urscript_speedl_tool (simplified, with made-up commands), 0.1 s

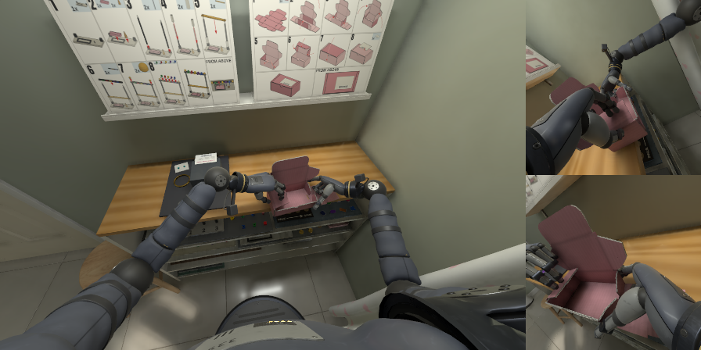R 179 572 400, -81 53 -25, -30 0 95, 96, tips 15 -15 122, 24 106 124, 6 107 125, -10 40 66, -21 39 59. L 40 528 351, 38 92 10, -90 39 -21, 31, tips 15 -23 125, 24 -69 125, 6 -69 125, -10 -42 64, -21 -39 59. Base. Head -9 49. Camera 1422, 0 75 66, 100 0 0

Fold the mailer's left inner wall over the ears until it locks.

right: speedl(in_tool([0.000, 0.000, 0.000, 0.00, 0.00, 0.00]), a=5)
right: rq_move(16)
right: set_thumb([0.000, 0.000, 0.000])
right: set_index([0.000, 0.000, 0.000])
right: set_middle([0.000, 0.000, 0.000])
right: set_ring([0.000, 0.000, 0.000])
right: set_little([0.000, 0.000, 0.000])
left: speedl(in_tool([0.001, 0.012, 0.022, 0.12, -0.03, -0.01]), a=5)
left: rq_move(154)
left: set_thumb([0.000, 0.000, 0.000])
left: set_index([0.005, 0.015, -0.001])
left: set_middle([0.000, 0.000, 0.000])
left: set_ring([0.000, 0.000, 0.000])
left: set_little([0.000, 0.000, 0.000])
set_base([0.000, 0.000, 0.00])
set_head([0.00, 0.00])
